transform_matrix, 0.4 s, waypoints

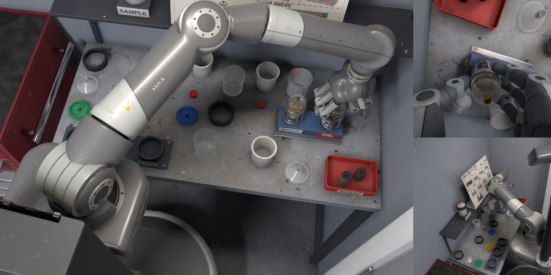R 507 -521 114, -3 3 -100, -34 94 4, 49, tips 0 -32 175, 30 25 176, 0 41 179, -30 26 176. Base. Camera -183 -330 1199, 43 12 -90, 24 -97 -1
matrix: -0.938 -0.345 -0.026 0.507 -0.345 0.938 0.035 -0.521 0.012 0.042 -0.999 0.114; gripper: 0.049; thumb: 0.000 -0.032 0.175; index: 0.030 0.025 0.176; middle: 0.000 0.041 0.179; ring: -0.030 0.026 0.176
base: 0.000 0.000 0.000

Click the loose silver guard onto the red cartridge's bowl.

matrix: -0.939 -0.344 -0.029 0.505 -0.345 0.938 0.038 -0.520 0.014 0.045 -0.999 0.117; gripper: 0.035; thumb: 0.000 -0.024 0.173; index: 0.030 0.023 0.175; middle: 0.000 0.034 0.178; ring: -0.030 0.023 0.176
base: 0.000 0.000 -0.001
